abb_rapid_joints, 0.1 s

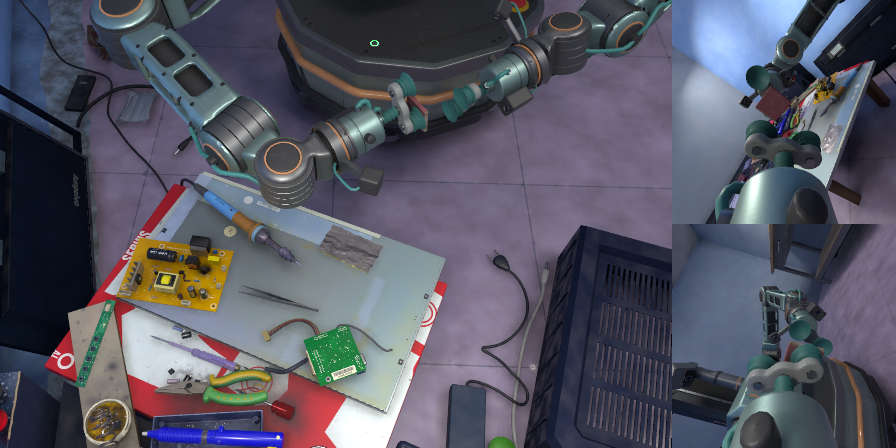R joints 74 66 104 92 5 -76 144, 515 -259 251, -19 98 8, 47 17 -87, 0. L joints 107 10 56 101 -27 9 36, 512 -193 215, 18 -98 -9, -42 1 -91, 40. Torso joints 9. Camera 996 -554 825, -51 20 -84, 37 93 0
T_ROB_R: MoveAbsJ [74.2,66.2,103.5,92.4,4.5,-75.6,143.9], vmax, fine, tool0;
T_ROB_R: g_MoveTo 0.0;
T_ROB_L: MoveAbsJ [107.0,9.9,55.6,101.4,-26.7,8.9,35.7], vmax, fine, tool0;
T_ROB_L: g_MoveTo 40.0;
Set_torso [9.5];

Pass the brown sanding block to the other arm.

T_ROB_R: MoveAbsJ [72.5,65.7,105.2,92.0,3.3,-76.4,145.0], vmax, fine, tool0;
T_ROB_L: MoveAbsJ [106.4,7.3,56.5,99.3,-26.1,9.4,36.8], vmax, fine, tool0;
T_ROB_L: g_MoveTo 0.0;
